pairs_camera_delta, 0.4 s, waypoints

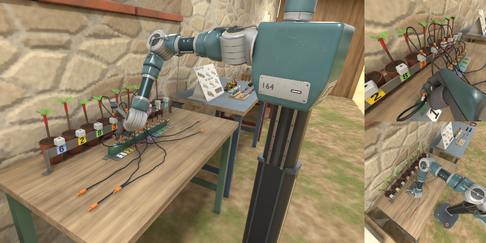R -317 71 1037, -67 67 32, 7 -37 93, 0, tips 0 44 120, 20 49 124, 7 45 63, -10 43 56, -22 41 51. Base. Camera 558, 6 -93 -37

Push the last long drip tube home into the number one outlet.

position x=+0 y=+4 z=+2 rotation rx=-0.1 ry=+0.3 rz=-0.1 grip=+1 thumb thumb_x=+15 thumb_y=+1 thumb_z=+2 index index_x=-2 index_y=-4 index_z=-1 middle middle_x=+0 middle_y=+0 middle_z=+0 ring ring_x=+0 ring_y=+0 ring_z=+0 little little_x=+0 little_y=+1 little_z=+0 | base forward=+0 left=+0 turn_left=+0.0
